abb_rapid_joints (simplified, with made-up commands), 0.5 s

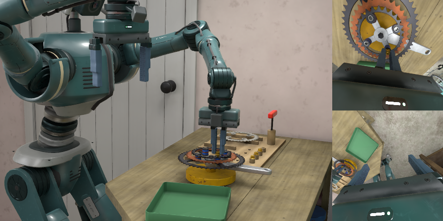R joints 146 57 -128 83 -63 106 -138, 436 -401 1205, 0 1 -100, -39 -92 0, 110. L joints 108 7 -122 76 117 -67 156, 510 20 953, 0 0 -100, 99 13 0, 12. Torso joints 404. Base. Camera 945 -1261 1339, -42 89 -20, 90 43 1
T_ROB_R: MoveAbsJ [146.4,57.0,-127.7,82.8,-63.5,105.8,-137.6], v10, fine, tool0;
T_ROB_R: g_MoveTo 110.0;
T_ROB_L: MoveAbsJ [108.5,7.1,-122.0,76.1,116.9,-67.5,155.7], v10, fine, tool0;
T_ROB_L: g_MoveTo 11.9;
Set_torso [403.9];
Set_base [0.0,0.0,0.0];

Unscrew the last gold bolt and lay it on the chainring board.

T_ROB_R: MoveAbsJ [146.5,57.0,-127.7,82.9,-63.4,105.8,-137.5], v10, fine, tool0;
T_ROB_L: MoveAbsJ [109.1,7.3,-122.0,76.6,117.3,-67.7,159.2], v10, fine, tool0;
T_ROB_L: g_MoveTo 9.1;
